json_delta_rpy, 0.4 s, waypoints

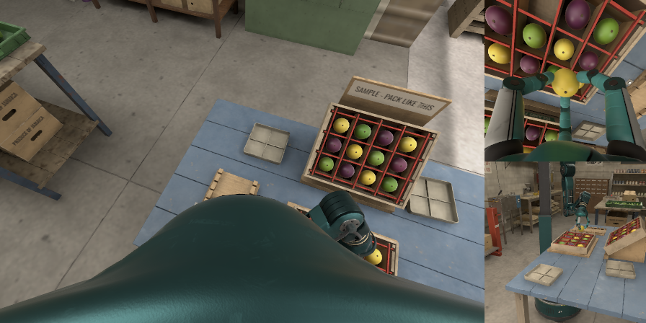R 176 -258 139, 1 0 -100, 49 87 1, 42, tips 0 -29 151, 26 15 152, -25 14 151. Base. Camera 94 -1 799, 47 -1 -88, -1 -100 0

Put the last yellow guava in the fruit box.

{"arm": {"position": {"x": -125.2, "y": -40.9, "z": -15.7}, "rotation": {"roll": -0.4, "pitch": 0.4, "yaw": -7.6}, "grip": 0.18, "thumb": {"thumb_x": 0.0, "thumb_y": 13.0, "thumb_z": -4.9}, "index": {"index_x": -19.3, "index_y": -10.4, "index_z": -8.7}, "middle": {"middle_x": 17.8, "middle_y": -10.1, "middle_z": -8.2}}}
